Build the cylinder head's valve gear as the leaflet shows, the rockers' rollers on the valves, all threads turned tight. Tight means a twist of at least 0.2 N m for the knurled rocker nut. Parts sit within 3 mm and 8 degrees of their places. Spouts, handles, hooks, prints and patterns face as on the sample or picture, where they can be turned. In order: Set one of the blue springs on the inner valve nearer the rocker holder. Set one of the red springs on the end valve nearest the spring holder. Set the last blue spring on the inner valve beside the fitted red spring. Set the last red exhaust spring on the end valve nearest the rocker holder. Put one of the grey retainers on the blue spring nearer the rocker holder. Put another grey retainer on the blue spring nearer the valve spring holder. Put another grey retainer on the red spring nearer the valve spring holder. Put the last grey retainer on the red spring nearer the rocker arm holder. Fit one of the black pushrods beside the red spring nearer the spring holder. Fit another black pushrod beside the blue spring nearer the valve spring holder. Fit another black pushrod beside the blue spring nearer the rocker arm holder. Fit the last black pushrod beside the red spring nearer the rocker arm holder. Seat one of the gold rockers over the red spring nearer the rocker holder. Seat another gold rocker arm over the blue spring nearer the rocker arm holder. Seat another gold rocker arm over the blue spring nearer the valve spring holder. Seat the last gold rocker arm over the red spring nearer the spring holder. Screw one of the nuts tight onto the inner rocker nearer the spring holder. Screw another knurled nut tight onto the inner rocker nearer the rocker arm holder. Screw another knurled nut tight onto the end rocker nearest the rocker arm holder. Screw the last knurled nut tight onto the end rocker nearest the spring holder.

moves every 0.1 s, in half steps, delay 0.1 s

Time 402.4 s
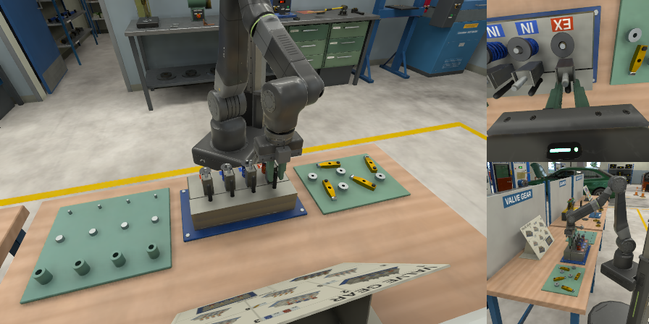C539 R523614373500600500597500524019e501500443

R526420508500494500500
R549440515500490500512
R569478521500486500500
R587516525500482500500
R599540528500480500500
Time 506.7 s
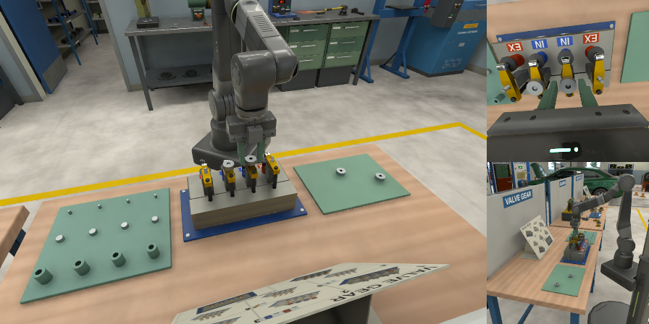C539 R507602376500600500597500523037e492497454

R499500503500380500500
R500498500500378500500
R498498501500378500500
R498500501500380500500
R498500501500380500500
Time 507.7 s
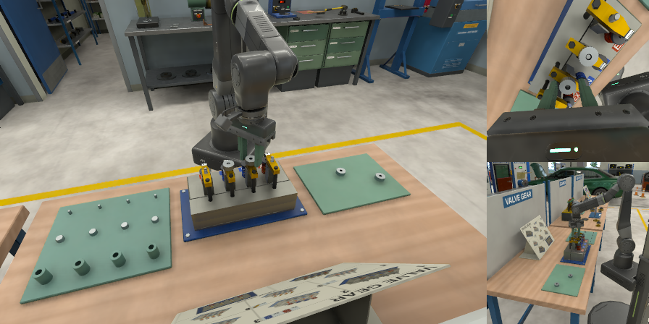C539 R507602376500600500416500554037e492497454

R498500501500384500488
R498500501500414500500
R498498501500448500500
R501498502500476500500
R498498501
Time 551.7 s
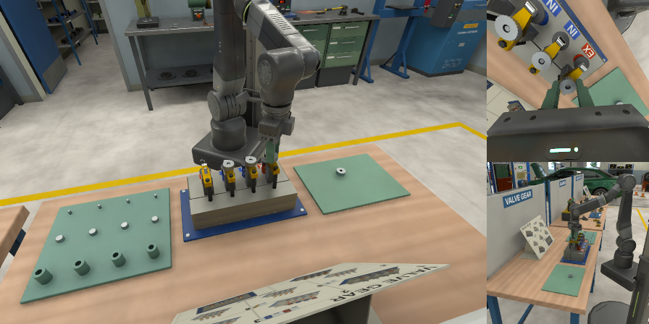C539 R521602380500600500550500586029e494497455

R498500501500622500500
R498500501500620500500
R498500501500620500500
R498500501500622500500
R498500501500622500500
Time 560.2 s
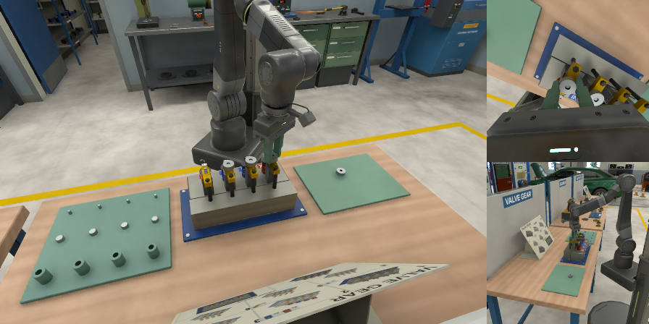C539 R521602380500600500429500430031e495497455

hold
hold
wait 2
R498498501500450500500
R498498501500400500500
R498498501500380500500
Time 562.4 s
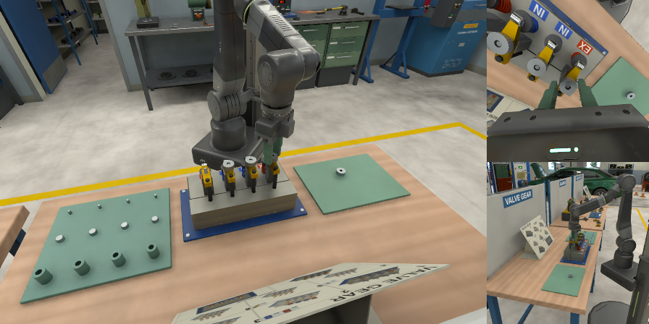C539 R521602380500600500558500581036e495497455

R498498501500378500500
R498500501500378500500
R498500501500380500500
R498500501500380500500
R499498503500378500500
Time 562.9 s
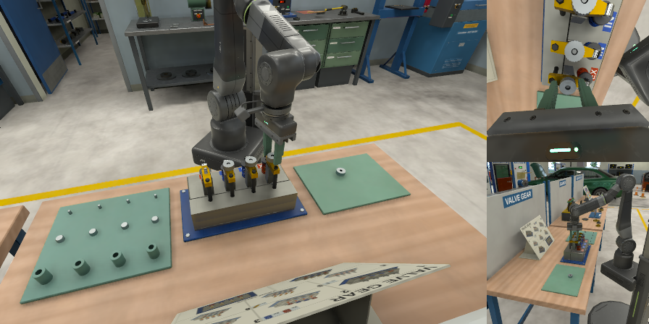C539 R521602380500600500443500582036e495497455

R499498503500378500500
R498500501500378500500
R500500500500384500463
R500500500500414500500
R498498501500450500500
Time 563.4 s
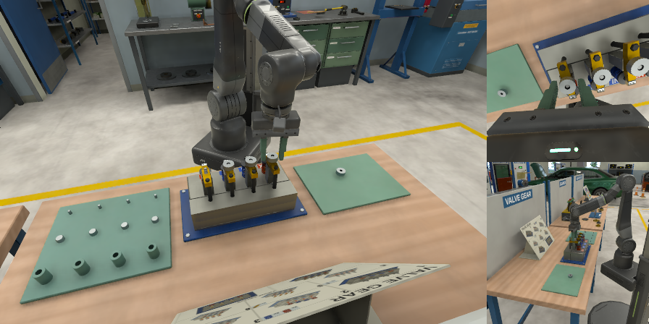C539 R521602380500600500401500486036e495497455

R498500501500476500500
hold
hold
hold
hold
R498500501500548500500
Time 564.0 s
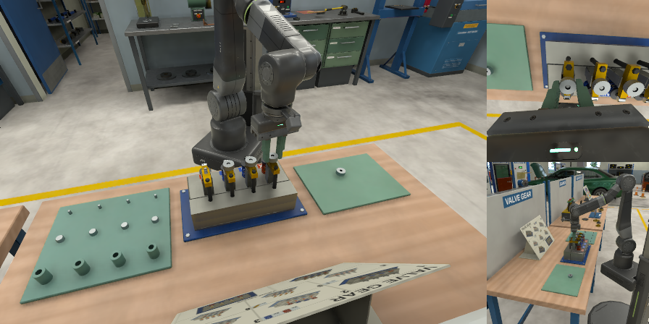C539 R521602380499600500407500462028e495497455

R498500501500596500500
R498500501499616498500
R498500501499616498500
R498500501500616500500
R498500501500616500500
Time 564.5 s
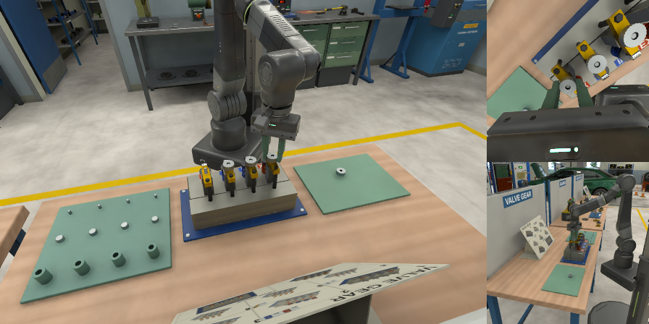C539 R521602380500600500412500547028e495497455

R498500501500616500500
R498498501500616500500
R498498501500616500500
R498498501500618500500
R498498501500618500500
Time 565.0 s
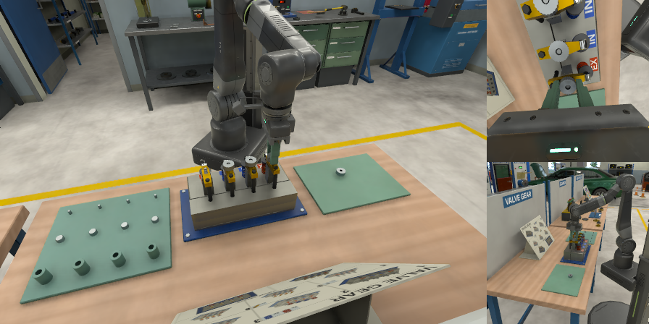C539 R521603380500600500499500600028e495497455

R498498501500616500500
R498498501500616500500
R498498501500616500500
R498498501500616500500
R498498501500616500500
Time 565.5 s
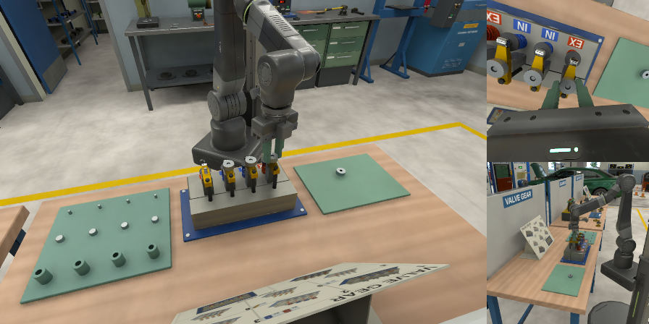C539 R521603380500600500588500548028e495497455

R498498501500616500500
R498498501500616500500
R498498501500616500500
R498498501500616500500
R498498501500618500500
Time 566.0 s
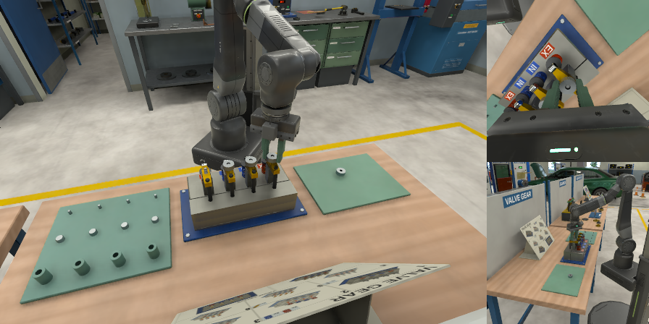C539 R521603380500600500584500446028e495497455

R498498501500618500500
R498498501500616500500
R498498501500616500500
R498498501500616500500
R498498501500610500510
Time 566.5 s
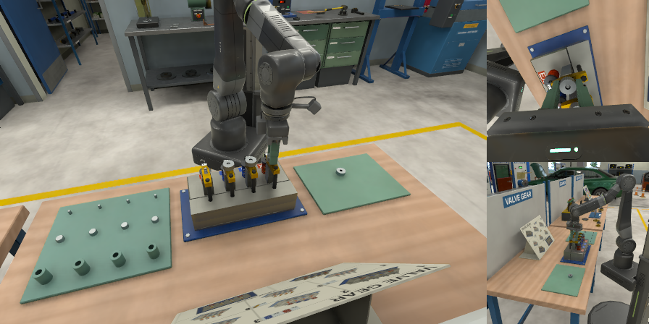C539 R521603380500600500503500400028e495497455

R498498501500584500509
R498498501500552500500
R498498501500524500500
hold
hold
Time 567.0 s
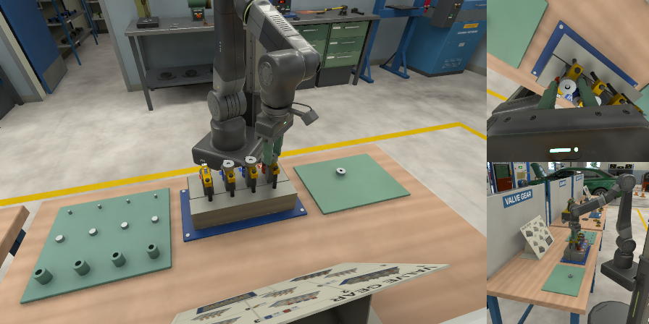C539 R521603380500600500441500419037e495497455

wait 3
R498498501500456500500
R498498501500412500500
R498498501500396500500
R498500501500394500500
R498500501500394500500
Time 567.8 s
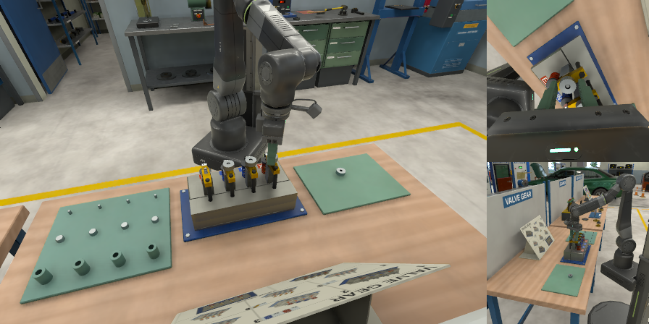C539 R521602380500600500488500401037e495497455

R498500501500394500500
R498498501500394500500
R498498501500394500500
R498500501500394500500
R499500503500394500500
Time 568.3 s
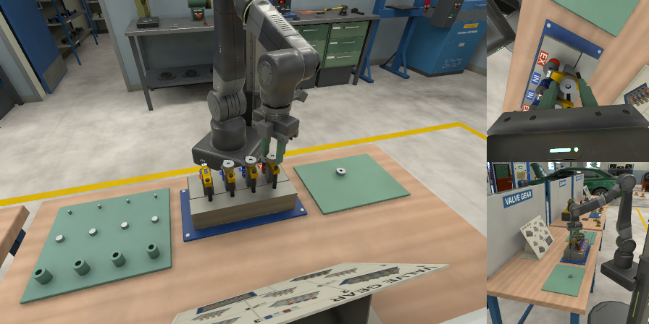C539 R521602380500600499576500435037e494497455

R501500502501394502500
R500498500501398502463
R498498501500424500500
R498500501500452500500
R498500501500476500500
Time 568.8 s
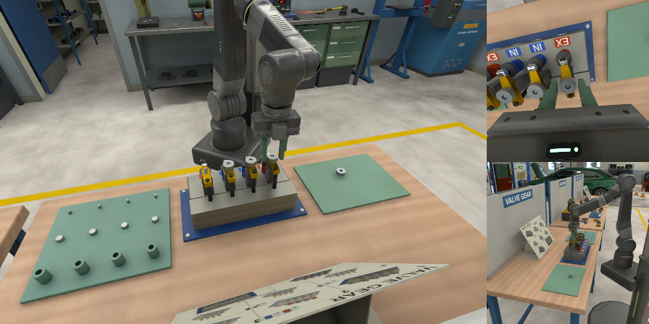C539 R521602380500600500598500519029e495497455

hold
hold
hold
hold
R498500501500544500500
R498500501500586500500
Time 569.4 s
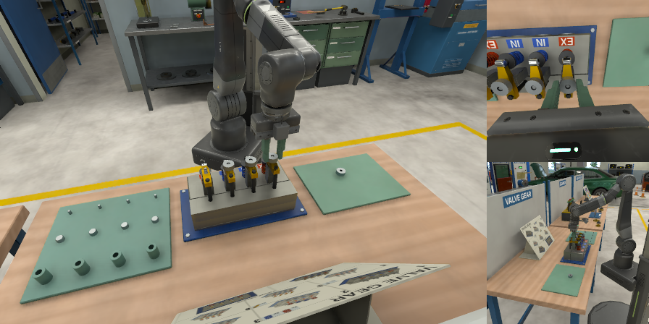C539 R521602380500600500597500526029e495497455

R498500501500602500500
R498500501500604500500
R498500501500604500500
R498500501500604500500
R498500501500604500500
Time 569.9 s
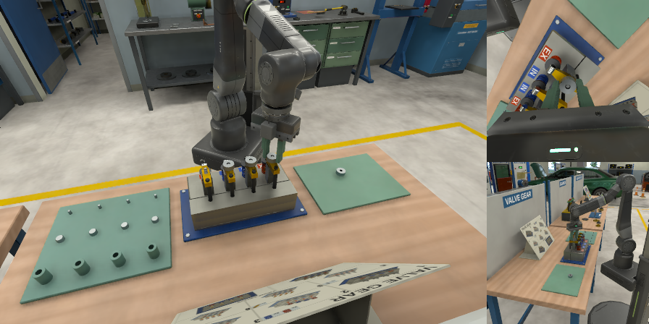C539 R521602380500600500577500437029e495497455

R498500501500600500500
R498500501500578500500
R498500501500550500500
R498500501500528500500
hold
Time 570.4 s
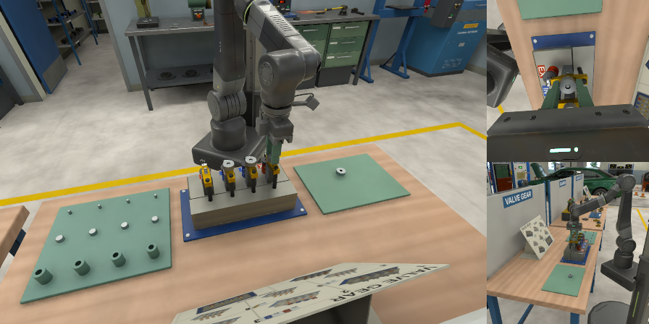C539 R521602380500600500525500403028e495497455

hold
R498500501500506500510
hold
hold
hold
hold
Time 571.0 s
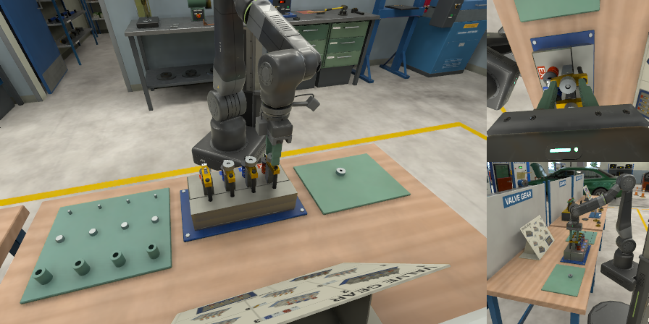C539 R521603380500600500521500402038e495497455

hold
R501494502
R510478507500494500500
R526466512500482500503
R556482525500460500500
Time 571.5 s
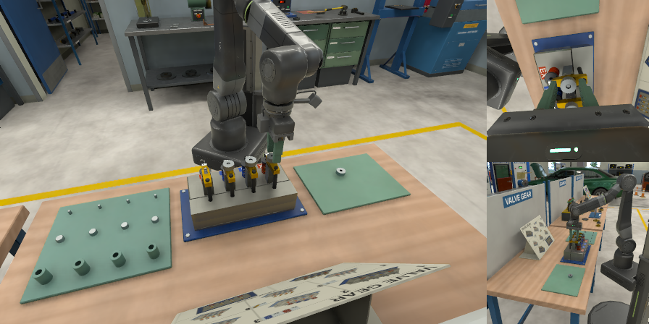C539 R523600380499600500523500403038e494497456

R585510535499442498500
R602540543500430500500
R606556543500426500500
R607564545502426499500
R607566545501426497500
